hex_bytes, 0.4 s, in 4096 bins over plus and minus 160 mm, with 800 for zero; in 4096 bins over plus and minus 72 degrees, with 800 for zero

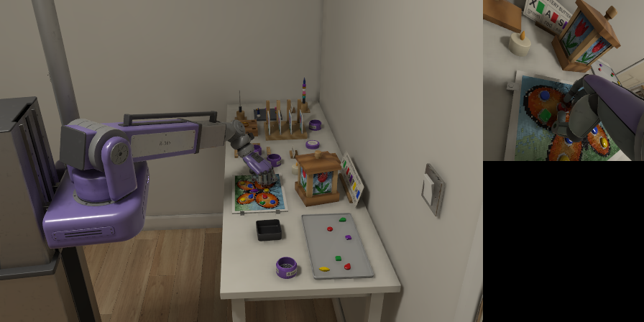R 45 882 1459, 0 100 0, 83 0 -56, 7, tips 18 29 104, 18 66 105, 6 36 87, -9 31 78, -19 32 71. Camera 887, -2 47 88, 100 4 0

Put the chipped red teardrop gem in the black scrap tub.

80380181F800800800FFF80683A8038127D17F6800800800800800800800800800
